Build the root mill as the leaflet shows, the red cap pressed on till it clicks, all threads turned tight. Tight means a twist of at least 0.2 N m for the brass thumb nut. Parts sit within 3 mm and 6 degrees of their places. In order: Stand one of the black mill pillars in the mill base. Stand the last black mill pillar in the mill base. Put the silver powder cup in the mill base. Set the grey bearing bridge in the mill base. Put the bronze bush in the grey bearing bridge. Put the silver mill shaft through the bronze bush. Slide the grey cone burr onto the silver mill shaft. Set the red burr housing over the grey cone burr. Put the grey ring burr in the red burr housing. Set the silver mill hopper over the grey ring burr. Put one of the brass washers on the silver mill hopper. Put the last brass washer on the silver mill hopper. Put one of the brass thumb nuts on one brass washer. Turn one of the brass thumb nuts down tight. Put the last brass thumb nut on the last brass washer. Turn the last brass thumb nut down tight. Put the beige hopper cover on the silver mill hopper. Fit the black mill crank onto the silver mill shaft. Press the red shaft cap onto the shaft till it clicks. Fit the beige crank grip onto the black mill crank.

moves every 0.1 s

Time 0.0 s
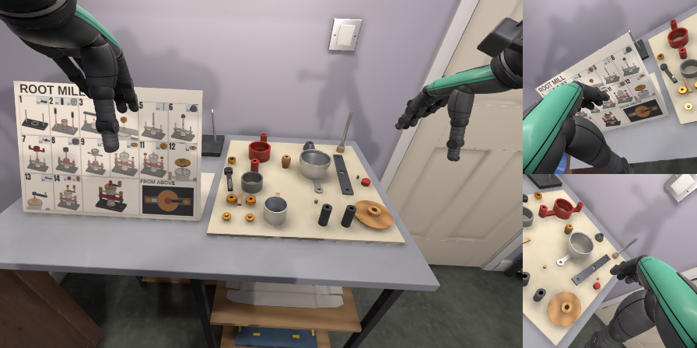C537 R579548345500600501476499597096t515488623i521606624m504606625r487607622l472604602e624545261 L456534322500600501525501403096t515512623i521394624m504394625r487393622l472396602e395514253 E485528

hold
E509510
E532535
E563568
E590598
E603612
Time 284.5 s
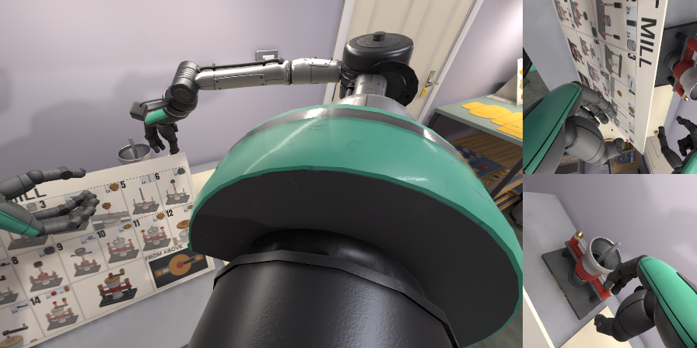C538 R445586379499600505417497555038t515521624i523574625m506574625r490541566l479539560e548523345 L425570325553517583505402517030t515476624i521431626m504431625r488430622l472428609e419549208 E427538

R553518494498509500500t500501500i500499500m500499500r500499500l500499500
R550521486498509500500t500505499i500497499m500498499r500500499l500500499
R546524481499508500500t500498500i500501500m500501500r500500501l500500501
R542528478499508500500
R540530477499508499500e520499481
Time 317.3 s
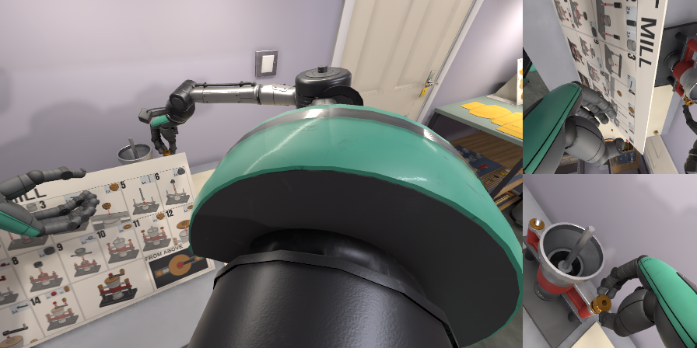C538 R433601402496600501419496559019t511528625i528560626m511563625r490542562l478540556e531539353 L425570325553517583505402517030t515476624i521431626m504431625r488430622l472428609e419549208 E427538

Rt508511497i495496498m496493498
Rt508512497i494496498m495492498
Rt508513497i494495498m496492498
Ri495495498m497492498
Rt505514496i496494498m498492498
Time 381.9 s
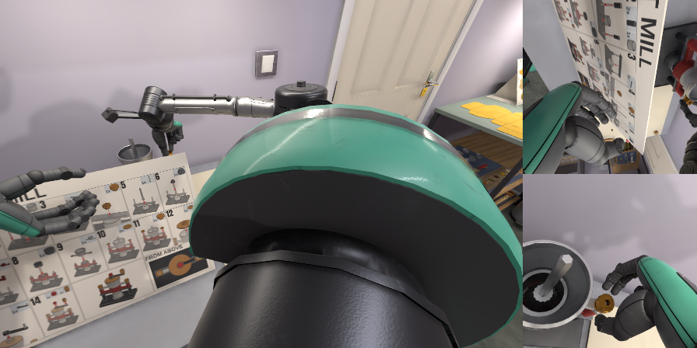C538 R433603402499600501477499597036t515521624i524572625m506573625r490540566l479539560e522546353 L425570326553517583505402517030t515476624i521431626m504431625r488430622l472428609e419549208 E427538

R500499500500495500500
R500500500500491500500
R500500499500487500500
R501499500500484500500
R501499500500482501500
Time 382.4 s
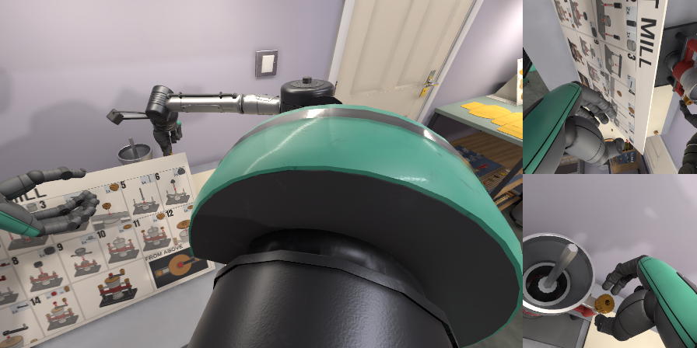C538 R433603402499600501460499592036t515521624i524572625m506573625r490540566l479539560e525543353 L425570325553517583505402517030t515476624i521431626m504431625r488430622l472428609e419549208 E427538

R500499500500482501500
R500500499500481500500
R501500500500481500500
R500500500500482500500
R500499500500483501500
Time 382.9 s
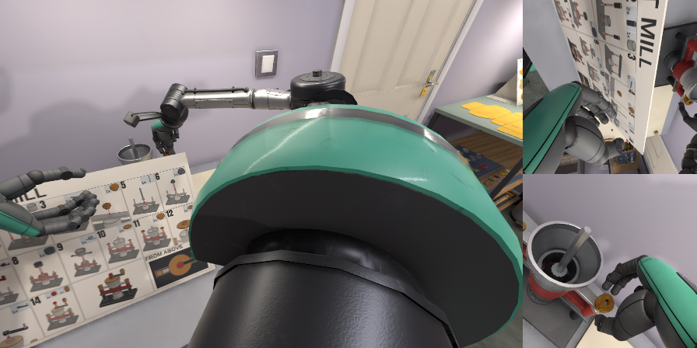C538 R433603402499600501432499573036t515521624i524572625m506573625r490540566l479539560e529540353 L425570326553517583505402517030t515476624i521431626m504431625r488430622l472428609e419549208 E427538

R500499500500485501500
R500499500500489500500
R500499500500493500500
hold
R501500500500499500500
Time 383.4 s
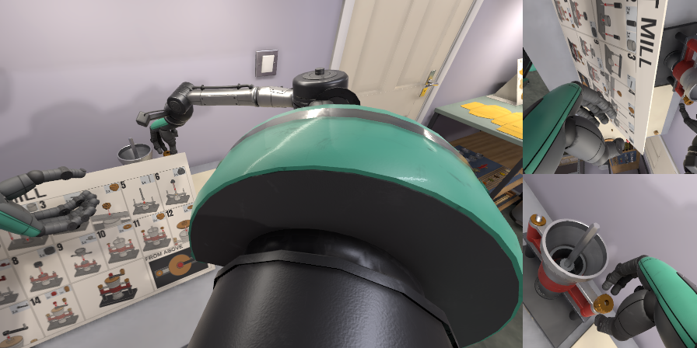C538 R433603402498600501420498560036t515521624i524572625m506573625r490540566l479539560e530540353 L425570326553517583505402517030t515476624i521431626m504431625r488430622l472428609e419549208 E427538

hold
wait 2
Rt500505500i500495500m500495500
hold
R499499500t500505500i500495500m500495500
Rt500505500i500495500m500495500
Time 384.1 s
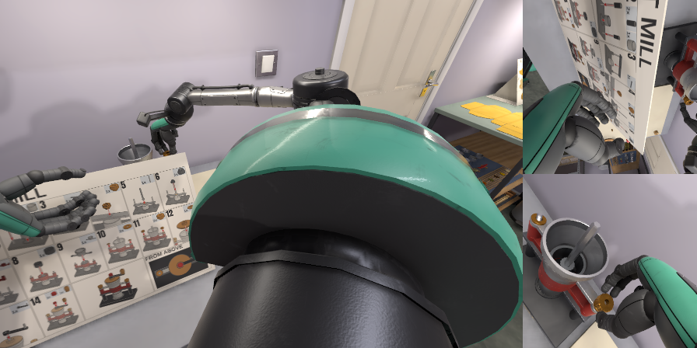C538 R433603402499600501420498560027t515526625i524567625m506568625r490540566l479539560e530540353 L425570326553517583505402517030t515476624i521431626m504431625r488430622l472428609e419549208 E427538

Rt501500500i500495500m500495500
Rt500500499i500494500m500495500
Ri500499500m500495500
Rm500495500
Rt501512498i499494498m500496498r500500499l500500499
Rt502521495i498489497m500493496r500500497l501500497
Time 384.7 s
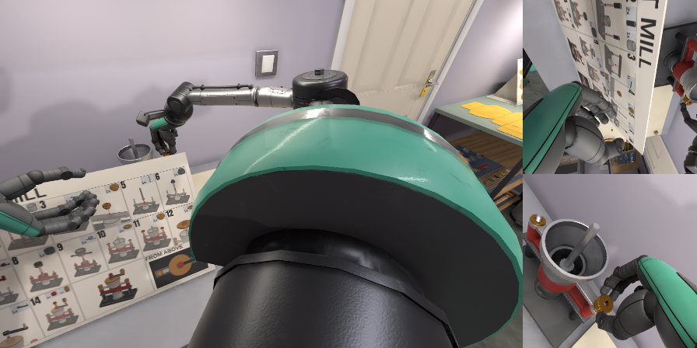C538 R433603402498600501420498560022t515525624i524562625m506561626r490540566l479539559e530540353 L425570325553517583505402517030t515476624i521431626m504431625r488430622l472428609e419549208 E427538

Ri498490497
Rt502521494i498489497m499492496r500500497l501501497
Ri498489496r500500497
Rr500500497l500500498
Rr500500497l500500498
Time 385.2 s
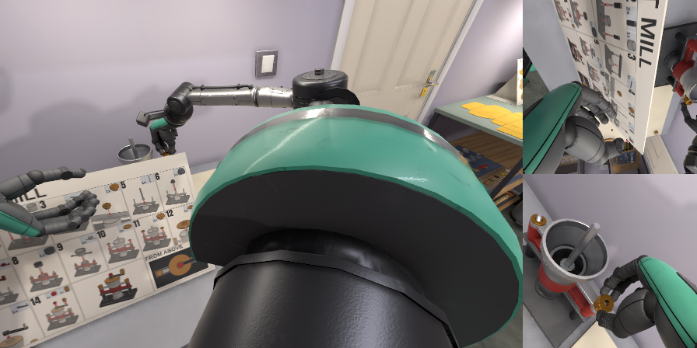C538 R433603402498600501420498560019t515527624i524561625m505561625r490540560l479540554e530540353 L425570326553517583505402517030t515476624i521431626m504431625r488430622l472428609e419549208 E427538

hold
R500499500500503500500t502522493i498489496m500492496r500501497l500501498
R500499500500509500500
R500499500500514500500t502523492i498488496m500491496l500501498
R500499500500516500500r499501499
R500499500500517500500t504523492m500490496l500501499
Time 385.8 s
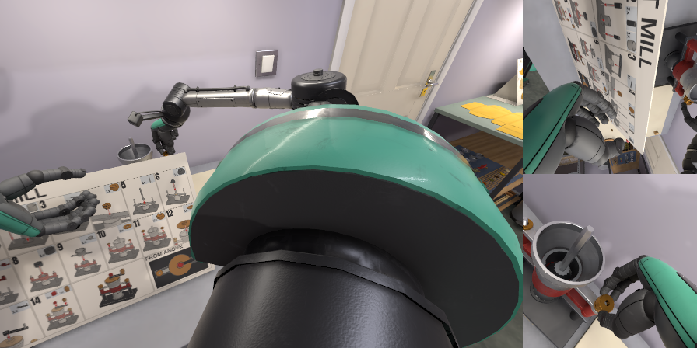C538 R433603402499600501431498573018t512528624i524561625m505562625r490541557l478541552e529540353 L425570326553517583505402517030t515476624i521431626m504431625r488430622l472428609e419549208 E427538

R501499500500517500500t506523493r499501499
R501500500500516500500t508526491i497487495m500488494r500501499
R501500500501516499500t509528490i497486495m500486494r500501499
R501499500501517499500t510528490
R501499500500517500500t512528490
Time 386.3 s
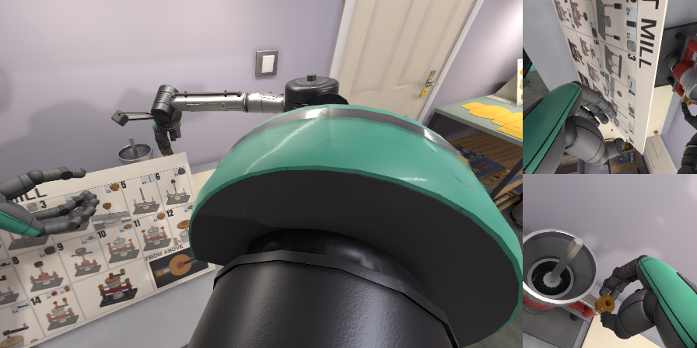C538 R433603402499600502455498589017t508529623i525559625m507563625r490543556l478542551e526543353 L425570326553517583505402517030t515476624i521431626m504431625r488430622l472428609e420549208 E427538

R501500500500517500500t513528490m498485493
R502500500500517499500t515528490e488504501
R502500500500513499500
R501499500500507500500t516528490
hold
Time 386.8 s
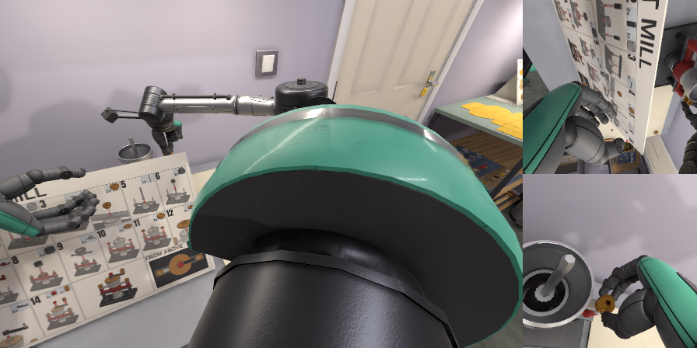C538 R433602402499600502476498597017t508529623i525559625m505562625r490543556l478542551e522545354 L425570326553517583505402517030t515476624i521431626m504431625r488430622l472428609e420548208 E427538

Rt518528489i496486494
hold
hold
hold
Rt510514496i497492497m500492497
Rt499500500i500499500m500499500
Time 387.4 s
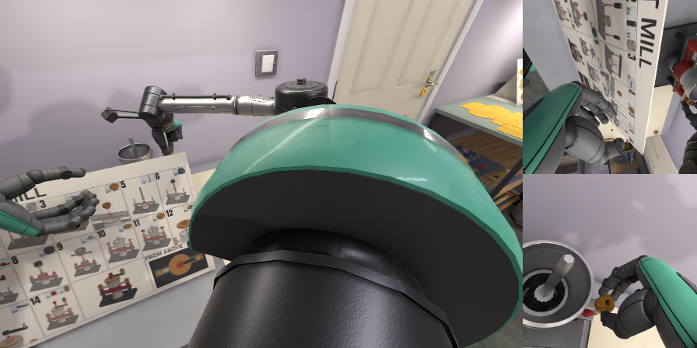C538 R433602402499600502476498597017t509529623i526560625m505562625r490543556l478542551e522545354 L425570325553517583505402517030t515476624i521431626m504431625r488430622l472428609e420548208 E427538

Rt500499500i500501500m500501500
Rt500499500i500502500m500502500
Rt501499500i500502500m500502500
Rt501498500i500502500m500503500
Rt504492500i499511500m500508500r500500503l501498502
Rt505494501i498510500m501507500r500499504l500499503
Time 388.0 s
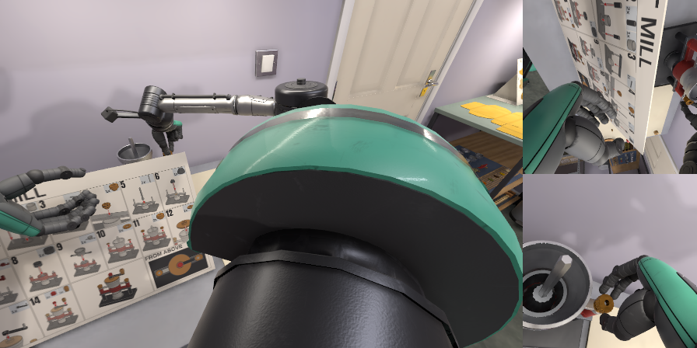C538 R433602402499600502477498597028t509524624i526566626m505567625r490542557l478541552e522545354 L425570325553517583505402517030t515476624i521431626m504431625r488430622l472428609e419548208 E427538

R500500500t505497501i498507500r500498507l501498506
Rl500499504
Ri499500500r500500503l500500503
Rt501501500m501500500r500500502l500500502
Rr500500502
hold
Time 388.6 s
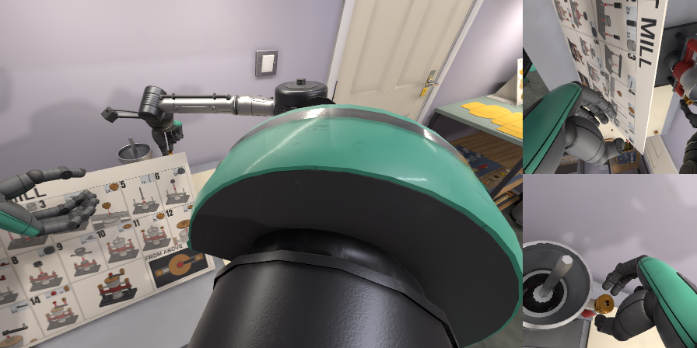C538 R433602402499600502477498597036t515521624i524572625m507572625r490541565l479539559e522545354 L425570325553517583505402517030t515476624i521431626m504431625r488430622l472428609e419548208 E427538

Rr500500501l501500501
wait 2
R500493500
R501487499
R508480493500498500500
R517478486500496500500
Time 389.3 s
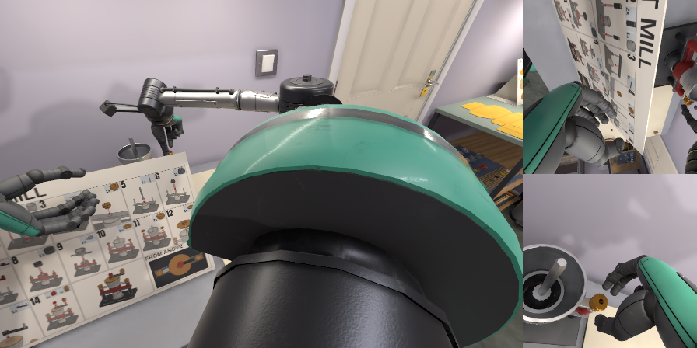C538 R435597400499600502475498597036t515521624i524572625m507572625r490541566l479539559e524543353 L425570325553517583505402517030t515476624i521431626m504431625r488430622l472428609e420548208 E427538

R529482478500493500500
R538491471499490500500
R544503467499489499500
R544511466499488499500
R542517466499488500500
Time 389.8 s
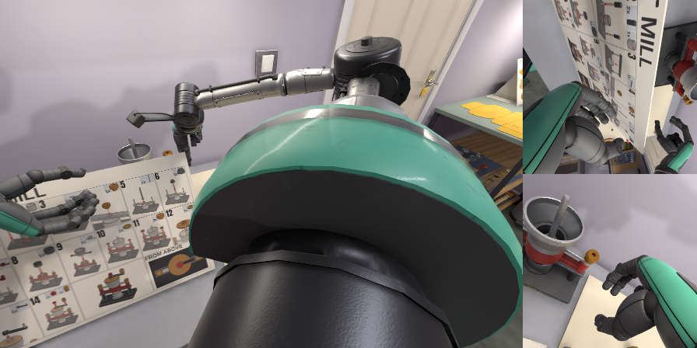C538 R454596385499600502458498591036t515521624i524572625m507572625r490541566l479539559e544527348 L425570325553517583505402517030t515476624i521431626m504431625r488430622l472428609e419548208 E427538

R541520466499488500500
R539522465499488500500
R537522463499488500500
R534524461499488500500
R531526461499488500500
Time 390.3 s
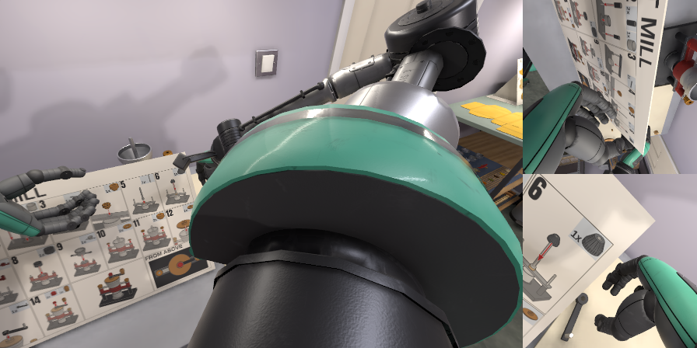C538 R473608366498600502440498580036t515521624i524572625m507572625r490541566l479539559e558513336 L425570325553517583505402517030t515476624i521431626m504431625r488430622l472428609e419548208 E427538

R528530462499488500500
R526533465499489500500
R523535470499491499500
R519534477499493499500
R511528486500496500500
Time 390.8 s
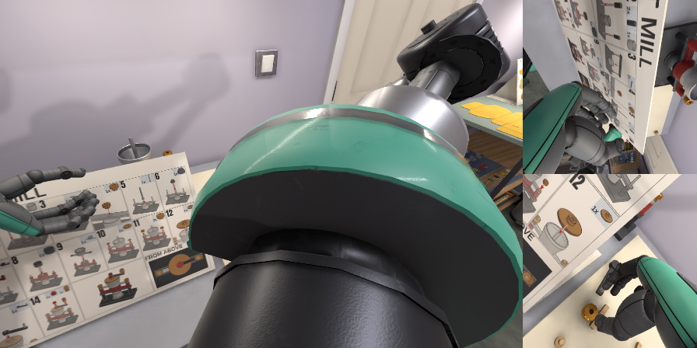C538 R484625351499600501427499569036t515521624i524572625m507572625r490541566l479539559e564517333 L425570325553517583505402517030t515476624i521431626m504431625r488430622l472428609e419548208 E427538

R505519494
R501510498
R500503500
hold
hold
R500502501i500499500
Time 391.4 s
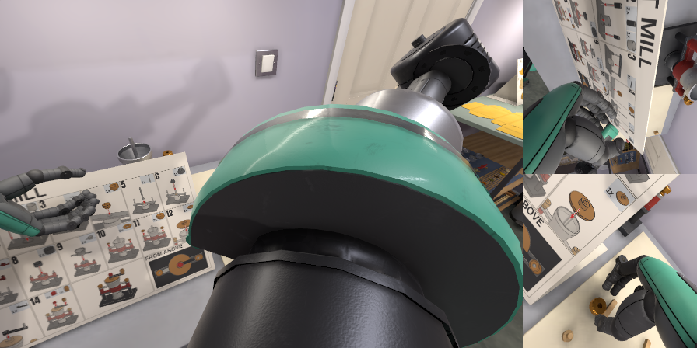C538 R485629350498600501427498569036t515521624i524572625m507572625r490541566l479539559e564521334 L425570325553517583505402517030t515476624i521431626m504431625r488430622l472428609e419548208 E427538

R500505501
R500510501
R500513501
R500512500
R500508500
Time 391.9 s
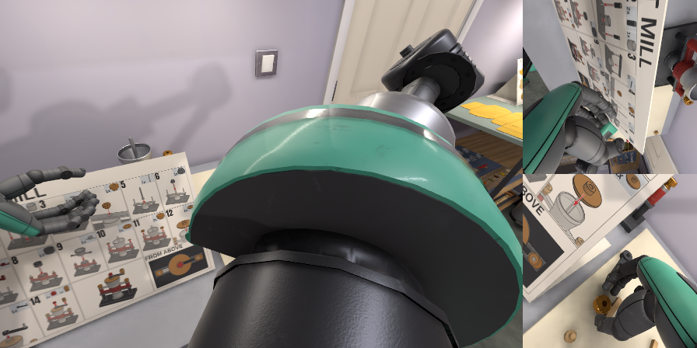C538 R485634351498600501427498569035t515521624i524572625m507572625r490541566l479539559e563524336 L425570325553517583505402517030t515476624i521431626m504431625r488430622l472428609e419548208 E427538

hold
hold
hold
Rt500505500i500495500m500495500
hold
Rt500505500i500494500m500495500
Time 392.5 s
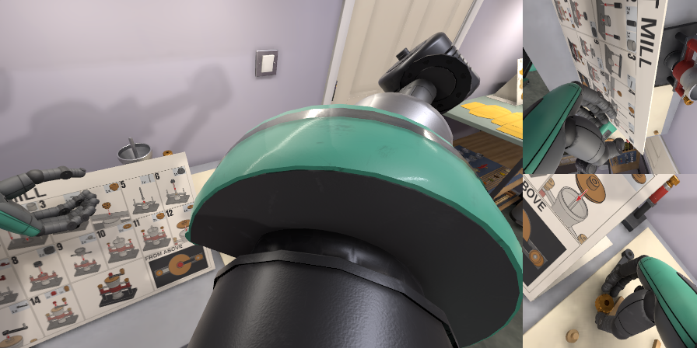C538 R485635351498600501427498569028t515525625i524568626m507568625r490541566l479539559e562525337 L425570325553517583505402517030t515476624i521431626m504431625r488430622l472428609e419548208 E427538

Rt500505500i500494500m500495500
Rt500505500i500494500m500495500
Rt500500499i500499500m500495500
Rt501504499i499497499m500498499
Rt501510497i499495498m500497498r500500499l500500499
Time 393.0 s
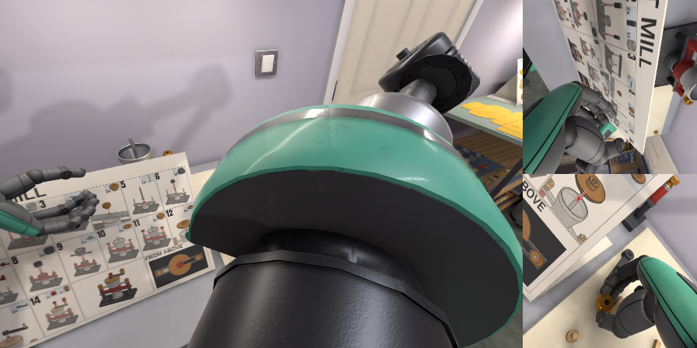C538 R485635351499600501427498569023t515526624i524564626m507563626r490541566l479539559e562525337 L425570325553517583505402517030t515476624i521431626m504431625r488430622l472428609e419548208 E427538

Rt501516496i499493498m499495497r500500497l500500497
Rt501517496i499492498
Rr500500497l501500497
Rt502514496i498491497m500494498r500500497
Rt502511497i498491497m500495498l501501498
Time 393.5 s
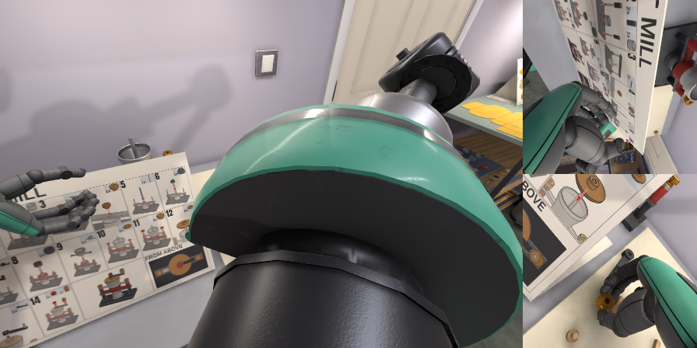C538 R485635351498600501427498569020t514529624i524564626m506563625r490541561l479540555e562525337 L425570325553517583505402517030t515476624i521431626m504431625r488430622l472428609e419548208 E427538

Rt502509498i499492498m500496499r500500497l500500498
Rt502510498i499493498m500497499l500500498
Rr500501497l500500498
Rl500501498
hold
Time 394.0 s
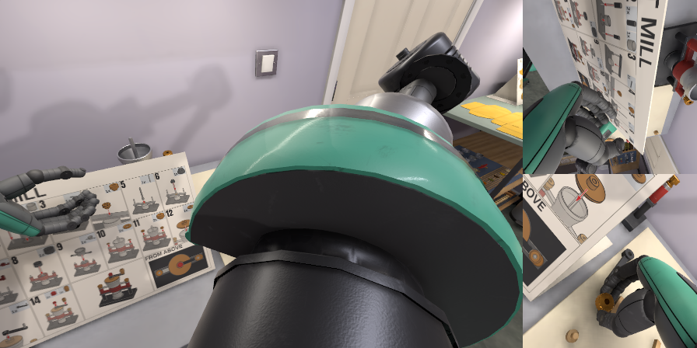C538 R485635351498600501427498569020t514528624i524564626m506563625r490541557l479541552e562525337 L425570325553517583505402517030t515476624i521431626m504431625r488430622l472428609e419548208 E427538

R500498500r500501499l500501499
R500496500
R500493500
R500489500r499501499
R500487500
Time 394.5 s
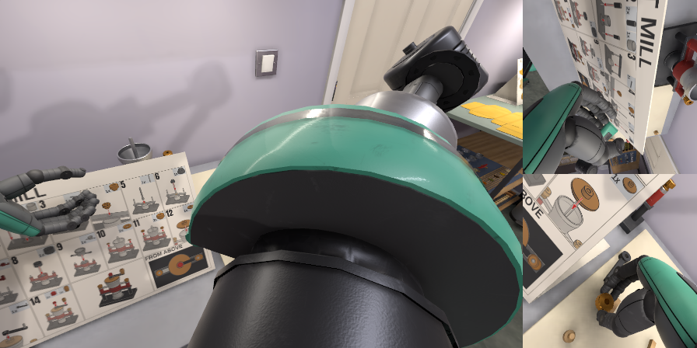C538 R485631351499600501427498569020t514528624i524564626m506563625r490543556l478541551e563523336 L425570325553517583505402517030t515476624i521431626m504431625r488430622l472428609e419548208 E427538

R500489500
R500494500t502513497i499492498m500496499l500501500
Rt502515496m500495498
Ri498491497
hold
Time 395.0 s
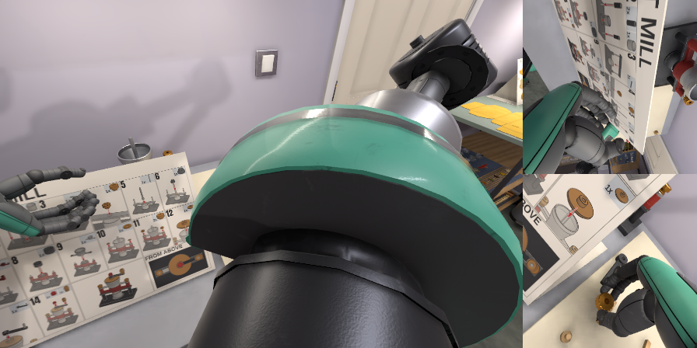C538 R485629351499600501427498569020t514529624i524564626m506562625r490543556l478542551e564521334 L425570325553517583505402517030t515476624i521431626m504431625r488430622l472428609e419548208 E427538

hold
R499494500
R498487503
R493477510500502500500
R487469518500505500500e499485496
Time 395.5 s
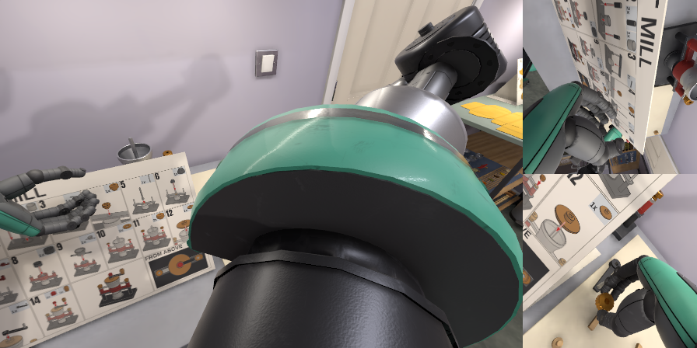C538 R483623354498600501429498570020t514529624i524564626m506562625r490543556l478542551e564517333 L425570326553517583505402517030t515476624i521431626m504431625r488430622l472428609e419548208 E427538

R482464524500508500500
R478462528500509500500
R476463529500506500500
R474463530500503500500
R471464529501500500500
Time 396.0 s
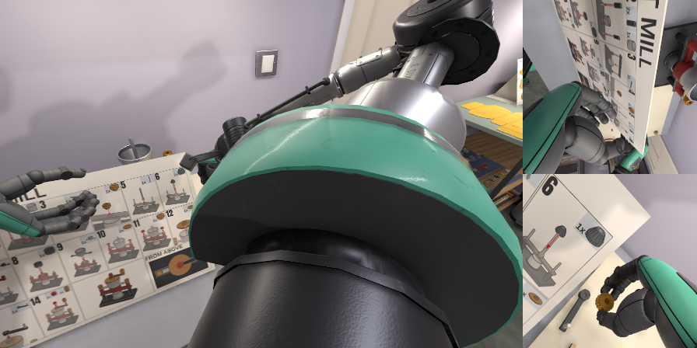C538 R471604368499600501436498577020t514529624i524564626m506562625r490543556l478542551e559511334 L425570326553517583505402517030t515476624i521431626m504431625r488430622l472428609e419549208 E427538

R468465527501497500500
R464468524500494500500e485506513
R460472520500492501500
R455477514501491501500
R452482508501490501500
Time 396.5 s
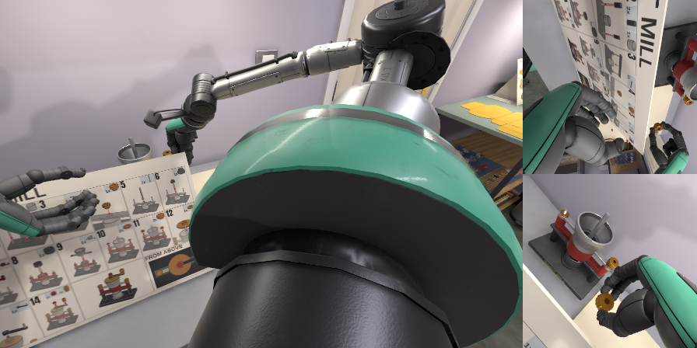C538 R451590379499600502427498569020t514529624i524564626m506562625r490543556l478542551e550514342 L425570325553517583505402517030t515476624i521431626m504431625r488430622l472428609e419548208 E427538

R449487502500489501500
R447489499500489501500
R447490498501490500500
R447492498501491500500
R447495499501492501500
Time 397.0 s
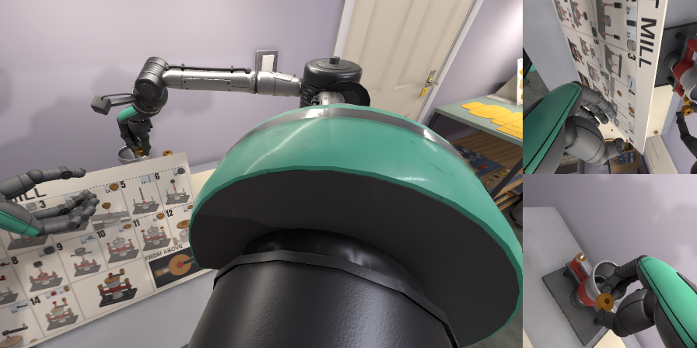C538 R424585378498600501416498554020t514529624i524564626m506562625r490543556l478542551e533535352 L425570325553517583505402517030t515476624i521431626m504431625r488430622l472428609e419548208 E427538

R447499501501492501500
R448507503501493501500e446537499
R450515504501494501500
R457521505501496501500
R467526505501498501500
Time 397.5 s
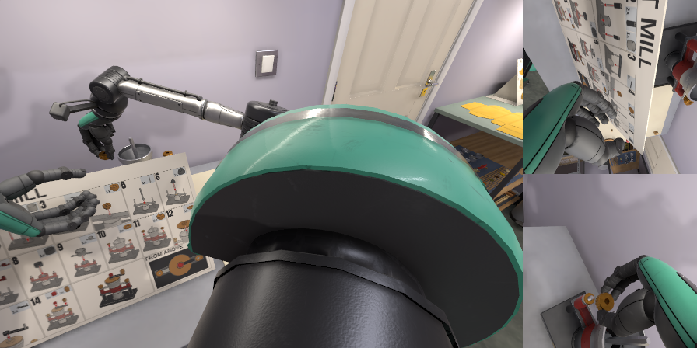C538 R399591380498600500411498545020t514529624i524564626m506562625r490543556l478542551e507554351 L425571326553517583505402517030t515476624i521431626m504431625r488430622l472428609e420549208 E427538

R481522504
R492516503
R499508502
hold
hold
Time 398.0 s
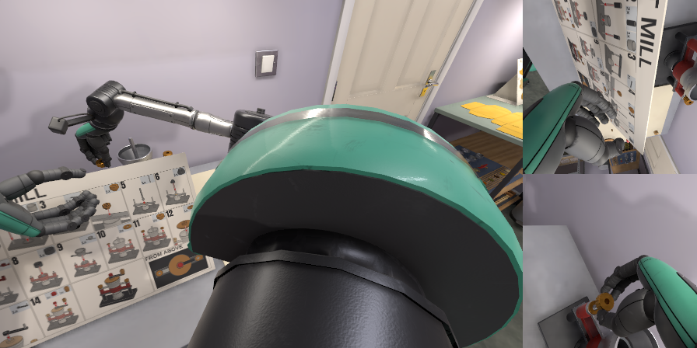C538 R396597381497600501411497545020t514529624i524564626m506562625r490543556l478542551e501558350 L425570325553517583505402517030t515476624i521431626m504431625r488430622l472428609e419549208 E427538

hold
hold
R500501500
R501502500500500501500
R501504500
R501504500
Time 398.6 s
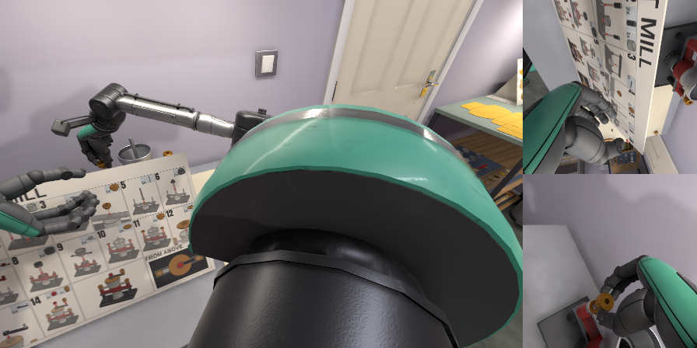C538 R396599381496600501411496545020t514529624i524564626m506562625r490543556l478542551e502558350 L425570326553517583505402517030t515476624i521431626m504431625r488430622l472428609e419549208 E427538

R501505500
R500506500
R500506500
R500505500
R500505500
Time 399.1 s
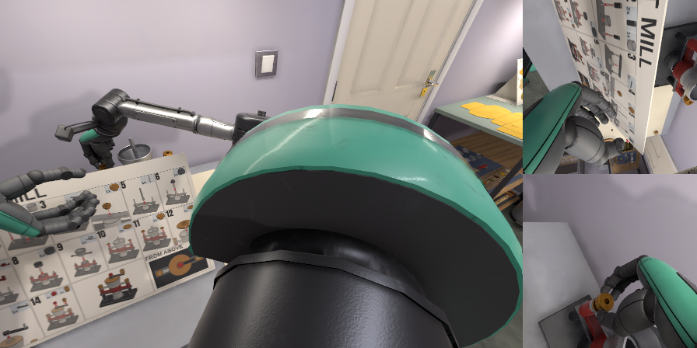C538 R396602381496600501411496545020t514528624i524564625m506562625r490543556l478542551e502559349 L425570326553517583505402517030t515476624i521431626m504431625r488430622l472428609e419549208 E427538

R500503500
R500499500
hold
hold
Rt501515496m500496499
hold
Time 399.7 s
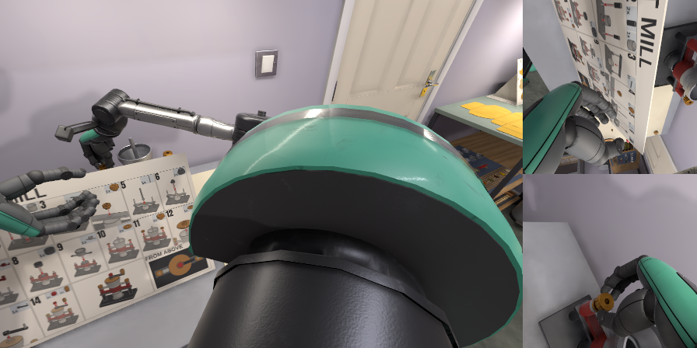C538 R396602381496600501411496545020t514528624i524564625m506562625r490543556l478542551e502559349 L425570326553517583505402517030t515476624i521431626m504431625r488430622l472428609e419549208 E427538

hold
Rt501510498i499495499r500500501
Rt500499500i501502500m498502500l500500501
Rt499495500i502504500m497504500r500499502l500499502
Rt497496500i504503500m500505500r500499502
Rt495499500i505500500m504505500r500499502l501499502
Rt493501500i506497500m506504500r500500502
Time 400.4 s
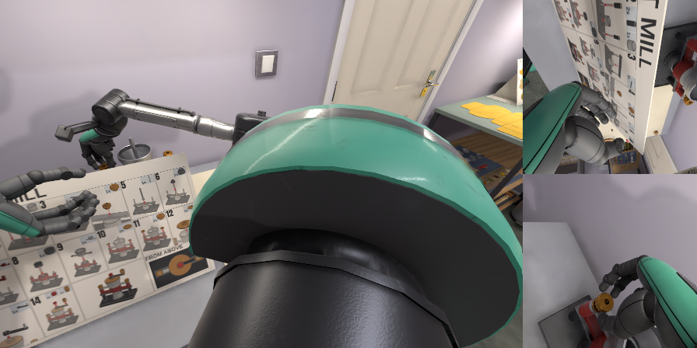C538 R396602381496600501411496545028t510524625i529567626m507568625r490542559l478541554e502559349 L425570325553517583505402517030t515476624i521431626m504431625r488430622l472428609e419549208 E427538

R500500500499500500500t493502500i505496500m506502500l501500502
Rt497505500i502495500m504499500r500500501
Rt503510499i497493499m502494499r500500501
Rt506514498i494491498m500491498
Rt509512498m498491498r500500501
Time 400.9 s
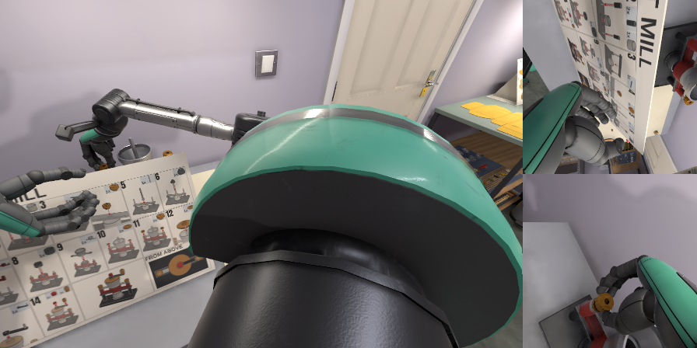C538 R396602381496600501411496545017t507530624i530560625m512564625r490542561l478541555e502559349 L425570326553517583505402517030t515476624i521431626m504431625r488430622l472428609e419549208 E427538

Ri496495499
Ri496495498m498493498l500500501
Rt509511497i495495498m497493498
Rt509511497i494495498m496493498
Rt509512496i494495498m495492498
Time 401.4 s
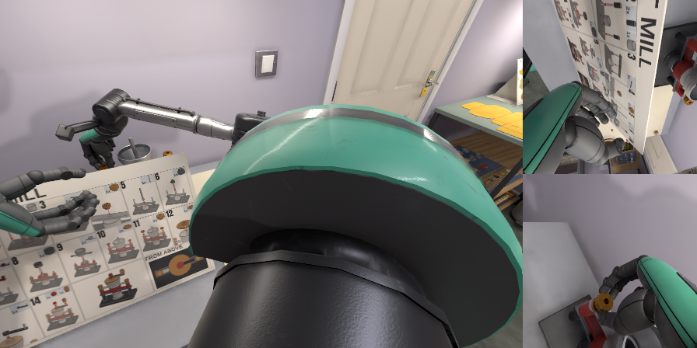C538 R396602381496600501411496545019t512528625i525563626m508562625r490542562l478541556e502559349 L425570325553517583505402517030t515476624i521431626m504431625r488430622l472428609e419549208 E427538

Rt509513496i494495498m496492498
Rt508514496i495494498m497492498
Rt507514496i496494498m498493498
Rt503501500i497501500m497500501
Rt502498500i499503500m496502501
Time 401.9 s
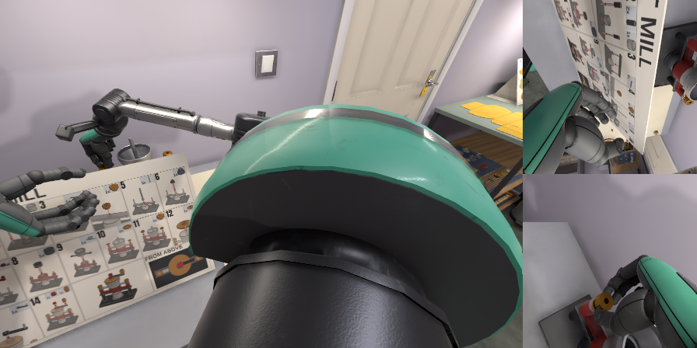C538 R396602381496600501411496545020t519527625i518566626m502558625r490542562l478541556e502559349 L425570325553517583505402517030t515476624i521431626m504431625r488430622l472428609e419549208 E427538

Rt502497500i500505500m496504501r500500501
Rt500497499i503503499m498504500
Rt494498500i507500500m503506500
Rt488500500i511496500m508508500
Rt487502500i511494500m511507500
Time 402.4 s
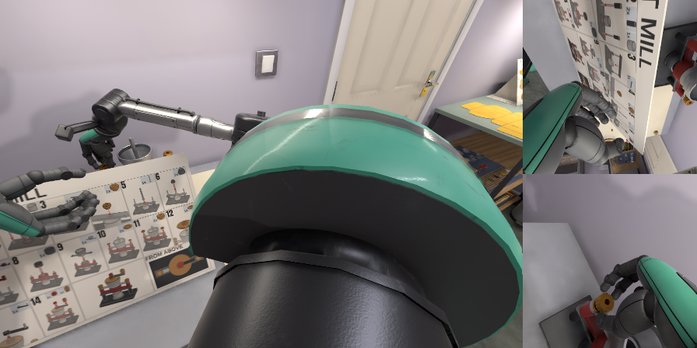C538 R396602381496600501411496545028t511524625i528567626m505567625r490542562l478541556e502559349 L425570326553517583505402517030t515476624i521431626m504431625r488430622l472428609e419549208 E427538

Rt492505500i506494500m508503500
Rt499508499i500493499m504497499
Rt504513498i496492498m501492498
Rt506514497i495492498m499491498
Rt508511498i496494499m499492498
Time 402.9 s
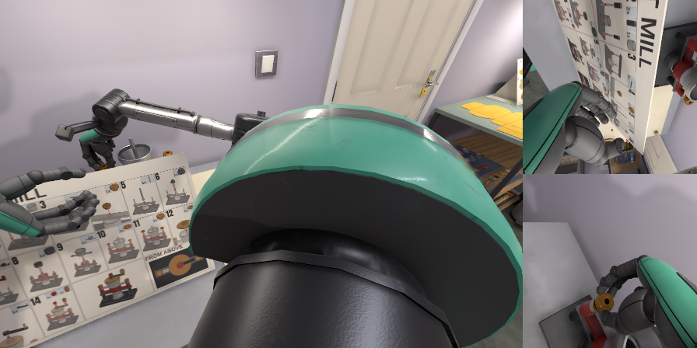C538 R396602381496600501411496545017t508530624i530560625m511565625r490542562l478541556e502559349 L425570326553517583505402517030t515476624i521431626m504431625r488430622l472428609e419549208 E427538

Ri496495499m498493498
Rt508511497i495495498m497493498
Rt509511497i494496498m496493498
Rt509512497i494496498m495492498
Rt509513496i494495498m495492498
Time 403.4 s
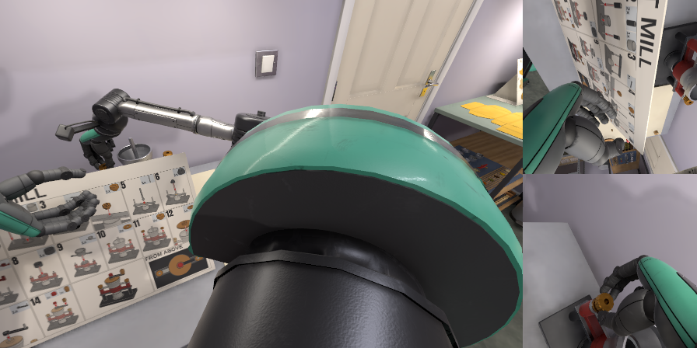C538 R396602381496600501411496545020t513528625i524564626m507562625r490542562l478541556e502559349 L425570326553517583505402517030t515476624i521431626m504431625r488430622l472428609e419549208 E427538

Rt508514496i494494498m496491498
Rt507514496i495494498
Rm499492498
Rt502500500i499502500m497501501
Rt501497500i500505500m496504501
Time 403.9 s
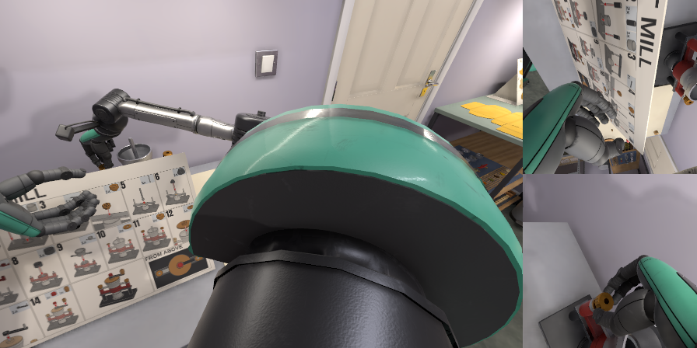C538 R396602381496600501411496545021t520527625i519566626m501558625r490542562l478541556e502559349 L425570325553517583505402517030t515476624i521431626m504431625r488430622l472428609e419549208 E427538

Rt500497500i501504500
Rt496497500i505502500m501506500
Rt490499500i509498500m506507500
R501500500t487501500i512495500m510507500
Rt489504500i509493500m509504500
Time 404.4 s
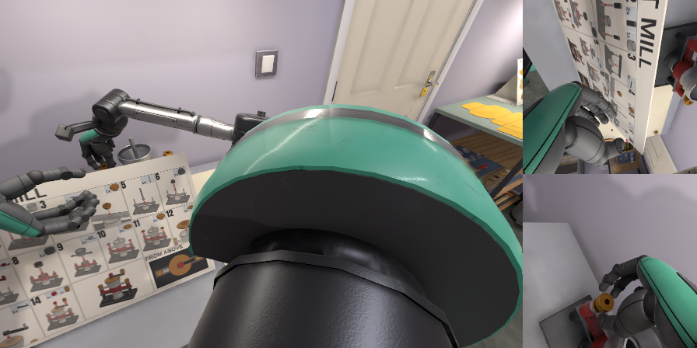C538 R396602381496600501411496545028t509525625i530566626m508568626r490542562l478541556e502559349 L425570326553517583505402517030t515476624i521431626m504431625r488430622l472428609e419549208 E427538

Rt496507499i503493499m506499499
Rt502511498i497492498m502494498
Rt506514497i494492498m500491498
Rt508511498i495494499m499492498
hold
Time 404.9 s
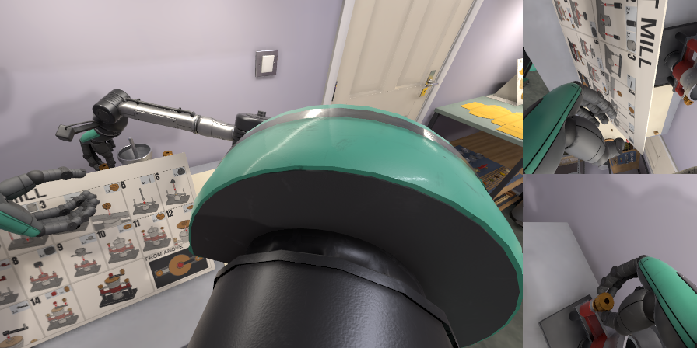C538 R396602381496600501411496545017t508530624i529561626m512564624r490542562l478541556e502559349 L425570325553517583505402517030t515476624i521431626m504431625r488430622l472428609e419549208 E427538

Rt508510498i496495499m497493499
Rt508511497i495495498m496493498
Rt509511497i494495498m495492498
Rt509512497i494495498m496492498
Rt508513496i494495498m496492498
